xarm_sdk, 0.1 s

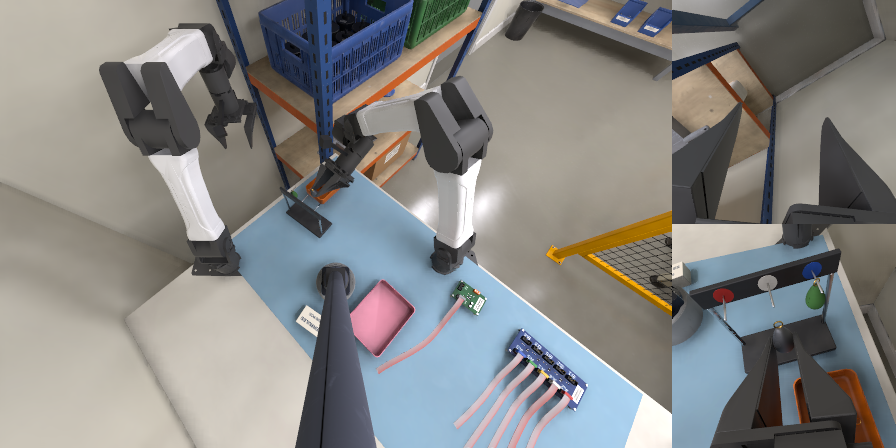R 233 52 101, -58 63 -51, 72 70 4, 18. L 397 295 101, -9 1 -100, -2 100 1, 75. Camera -100 0 620, 41 0 -91, 0 -100 0
right.set_servo_cartesian([232.6, 52.3, 101.4, 175.6, -59.1, 138.0])
right.set_gripper_position(206)
left.set_servo_cartesian([397.4, 295.1, 101.2, 179.6, -5.1, -178.7])
left.set_gripper_position(850)

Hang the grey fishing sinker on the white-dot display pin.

right.set_servo_cartesian([230.0, 54.4, 101.7, 175.3, -59.0, 138.2])
right.set_gripper_position(152)
left.set_servo_cartesian([397.4, 295.0, 101.2, 179.6, -5.2, -178.7])
